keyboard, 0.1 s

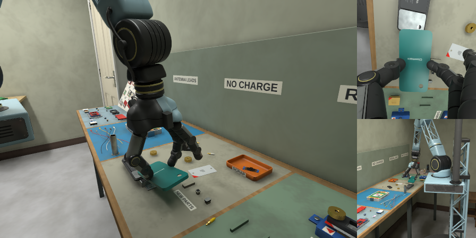R -53 235 413, 4 99 12, 79 -11 60, 44, tips 0 -35 176, 30 100 174, 0 32 178, -30 98 175. Camera 316, -1 28 96, 100 4 0

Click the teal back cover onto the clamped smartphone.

> a15 r2 w18 i1 e1 j1 x15
